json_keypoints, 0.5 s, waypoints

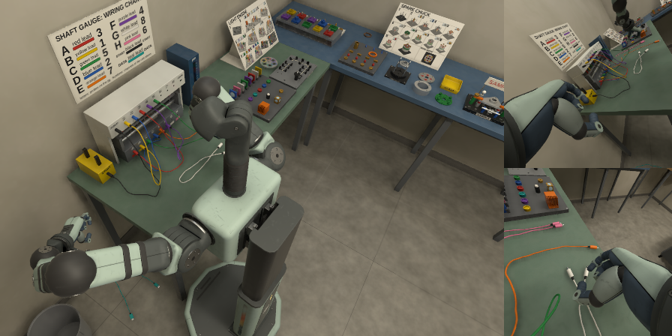R 432 -360 997, 49 -20 -85, -75 -59 -30, 14, tips 14 21 90, 14 58 92, 6 37 62, -8 34 55. L 394 302 1102, 5 -41 -91, -67 66 -34, 14, tips 14 -21 90, 14 -58 91, 6 -37 62, -8 -34 55. Base. Camera -255 452 2106, 31 -54 -79, -81 -59 8
{"right": {"points": [372.6, -336.8, 1098.6, 444.8, -350.3, 1002.2, 419.0, -370.4, 991.8], "thumb": [14.1, 20.7, 90.5], "index": [14.1, 58.4, 91.5], "middle": [5.6, 37.0, 61.9], "ring": [-8.2, 33.6, 55.2]}, "left": {"points": [388.1, 351.4, 1210.7, 382.4, 312.9, 1095.9, 404.8, 290.6, 1107.2], "thumb": [13.8, -21.2, 90.2], "index": [14.1, -57.6, 91.5], "middle": [5.6, -37.0, 61.9], "ring": [-8.4, -33.6, 55.5]}, "base": [0.0, 0.0, 0.000]}

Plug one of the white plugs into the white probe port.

{"right": {"points": [366.9, -336.2, 1094.9, 437.7, -353.3, 997.9, 411.1, -372.8, 988.1], "thumb": [13.4, 20.8, 90.1], "index": [13.5, 58.8, 90.9], "middle": [5.6, 36.9, 61.1], "ring": [-8.2, 33.7, 54.9]}, "left": {"points": [388.0, 351.4, 1210.9, 382.4, 312.9, 1096.1, 404.7, 290.7, 1107.3], "thumb": [13.9, -21.3, 90.3], "index": [14.3, -58.3, 91.4], "middle": [5.6, -36.4, 61.6], "ring": [-8.6, -33.7, 55.7]}, "base": [0.1, 0.0, 0.000]}
